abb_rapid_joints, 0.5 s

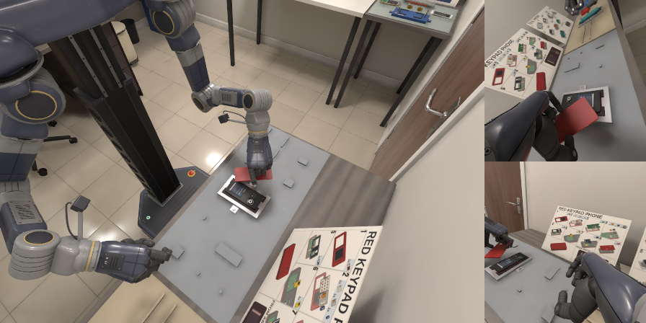R joints -77 -44 93 107 87 -64 -14, 419 -266 137, 6 53 -85, 95 22 21, 16, tips 17 25 106, 17 69 108, 6 43 74, -10 40 66, -21 39 60. L joints 14 15 -22 102 31 -84 -41, 461 81 60, 6 -1 -100, -58 81 -4, 30, tips 16 -16 107, 16 -79 109, 6 -45 63, -10 -42 56, -22 -42 51. Torso joints 615. Base. Camera 685 -276 736, -34 45 -82, 81 58 -2
T_ROB_R: MoveAbsJ [-76.7,-43.7,93.5,106.8,86.6,-64.4,-14.0], vmax, fine, tool0;
T_ROB_R: g_MoveTo 15.6;
T_ROB_R: Set_thumb [16.9,25.3,106.3];
T_ROB_R: Set_index [17.0,68.6,107.9];
T_ROB_R: Set_middle [6.5,43.3,73.7];
T_ROB_R: Set_ring [-9.6,40.2,65.7];
T_ROB_R: Set_little [-21.5,39.3,59.5];
T_ROB_L: MoveAbsJ [14.4,14.8,-22.3,101.6,31.5,-84.1,-40.7], vmax, fine, tool0;
T_ROB_L: g_MoveTo 30.3;
T_ROB_L: Set_thumb [16.4,-16.5,107.5];
T_ROB_L: Set_index [15.7,-78.8,108.5];
T_ROB_L: Set_middle [6.1,-44.8,62.6];
T_ROB_L: Set_ring [-9.9,-42.5,55.9];
T_ROB_L: Set_little [-21.8,-42.0,50.6];
Set_torso [614.6];
Set_base [0.0,0.0,0.0];

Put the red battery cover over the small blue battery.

T_ROB_R: g_MoveTo 16.0;
T_ROB_R: Set_thumb [17.0,25.3,106.3];
T_ROB_R: Set_index [16.8,68.7,107.9];
T_ROB_R: Set_middle [6.5,43.2,73.5];
T_ROB_R: Set_ring [-9.7,40.2,65.7];
T_ROB_R: Set_little [-21.4,39.4,59.4];
T_ROB_L: MoveAbsJ [10.1,24.0,-25.4,89.8,41.3,-87.3,-53.1], vmax, fine, tool0;
T_ROB_L: g_MoveTo 15.3;
T_ROB_L: Set_thumb [15.8,-22.8,105.7];
T_ROB_L: Set_index [16.7,-71.3,106.6];
T_ROB_L: Set_middle [6.1,-44.8,62.5];
T_ROB_L: Set_ring [-10.4,-42.0,56.5];
T_ROB_L: Set_little [-21.4,-42.0,50.4];
Set_base [-0.1,-0.1,0.0];
